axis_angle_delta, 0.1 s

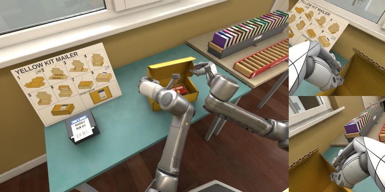R 659 -66 155, 78 37 -50, 47 -88 8, 3, tips 17 40 134, 25 61 136, 6 57 137, -12 59 130. L 665 155 154, 76 -41 -50, -52 -85 -8, 4, tips 17 -40 134, 25 -63 137, 7 -57 135, -12 -62 130. Base. Camera 157 329 649, 64 -17 -75, -32 -94 -7

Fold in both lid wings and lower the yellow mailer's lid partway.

right position: -1.1 0.3 -2.0; rotation: -0.06 -0.95 0.30 4.2; gripper: 0.0; thumb: -0.1 0.7 -0.2; index: -0.2 -1.0 -0.3; middle: 0.0 -0.7 -0.3; ring: 0.0 0.0 0.0
left position: -1.0 -0.2 -2.0; rotation: -0.04 -0.96 -0.28 4.4; gripper: 0.0; thumb: -0.3 -0.9 -0.3; index: -0.2 1.2 -0.4; middle: 0.0 0.1 -0.1; ring: 0.0 0.1 0.1
base: 0.0 0.0 0.0
